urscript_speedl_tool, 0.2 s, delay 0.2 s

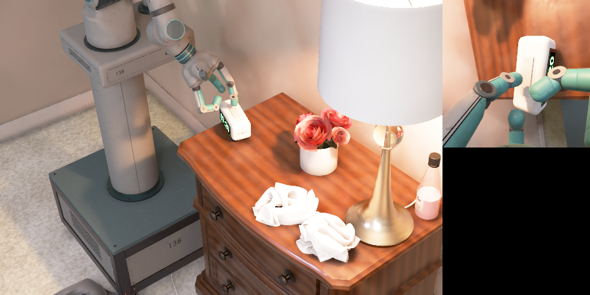R -44 1223 1724, 63 76 -15, -75 64 17, 19, tips 0 0 179, 25 14 132, -25 14 132. Camera 2033, -4 63 78, 100 6 0

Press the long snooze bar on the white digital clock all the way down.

speedl(in_tool([-0.004, 0.019, 0.019, 0.00, 0.00, 0.00]), a=5)
rq_move(230)
set_thumb([0.000, 0.000, 0.000])
set_index([0.000, 0.000, 0.000])
set_middle([0.000, 0.000, 0.000])
